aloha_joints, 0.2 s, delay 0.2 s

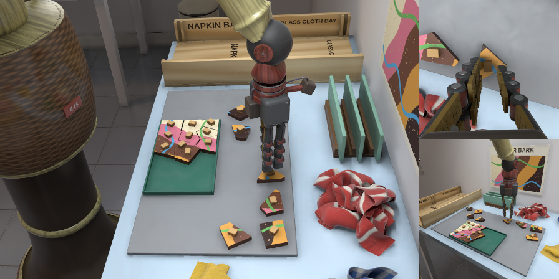R joints -6 46 30 71 0 33 143, 683 64 69, 0 0 -100, -69 73 0, 22. Torso joints 372. Camera 970 -654 768, -40 66 -64, 89 45 -9
[-0.097, 0.805, 0.516, 1.238, -0.006, 0.580, 2.488, 0.16, 0.372]

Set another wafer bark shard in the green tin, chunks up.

[-0.094, 0.805, 0.519, 1.238, 0.003, 0.569, 2.487, 0.16, 0.372]
